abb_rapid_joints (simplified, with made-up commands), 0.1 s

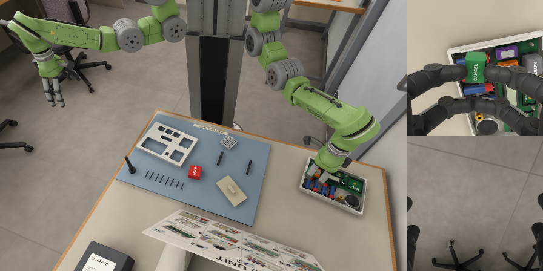R joints 52 -17 96 37 112 157 54, 335 -521 947, 0 0 -100, 99 11 0, 126, tips 18 -74 147, 18 74 147, -18 74 147, -18 -74 147. L joints 30 2 67 41 57 -143 -4, 493 431 878, 0 -1 -100, -86 50 0, 14, tips 18 15 131, 18 -15 131, -18 -7 130, -18 5 130. Torso joints 667. Base. Camera 922 140 1579, -59 -12 -80, -19 98 0
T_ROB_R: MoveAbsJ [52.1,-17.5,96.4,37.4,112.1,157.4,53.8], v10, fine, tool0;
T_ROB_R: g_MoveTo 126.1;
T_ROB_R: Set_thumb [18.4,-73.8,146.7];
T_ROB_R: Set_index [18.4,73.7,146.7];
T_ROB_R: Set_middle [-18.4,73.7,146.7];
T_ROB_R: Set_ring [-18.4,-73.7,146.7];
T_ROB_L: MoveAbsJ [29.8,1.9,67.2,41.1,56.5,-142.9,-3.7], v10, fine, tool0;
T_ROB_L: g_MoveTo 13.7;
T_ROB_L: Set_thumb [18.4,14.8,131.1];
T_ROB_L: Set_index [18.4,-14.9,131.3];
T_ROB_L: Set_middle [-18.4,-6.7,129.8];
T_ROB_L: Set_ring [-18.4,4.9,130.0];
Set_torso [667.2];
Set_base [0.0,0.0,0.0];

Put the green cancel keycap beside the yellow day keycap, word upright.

T_ROB_R: MoveAbsJ [52.0,-17.7,96.4,37.3,112.7,156.7,54.4], v10, fine, tool0;
T_ROB_R: Set_middle [-18.4,73.6,146.7];
T_ROB_L: MoveAbsJ [36.8,6.2,62.6,41.5,56.1,-142.7,-4.9], v400, fine, tool0;
T_ROB_L: g_MoveTo 0.0;
T_ROB_L: Set_thumb [18.4,8.8,127.7];
T_ROB_L: Set_index [18.4,-5.3,126.7];
T_ROB_L: Set_middle [-18.4,0.3,125.8];
T_ROB_L: Set_ring [-18.4,-2.8,125.8];
Set_torso [668.6];
Set_base [0.0,-0.1,0.0];
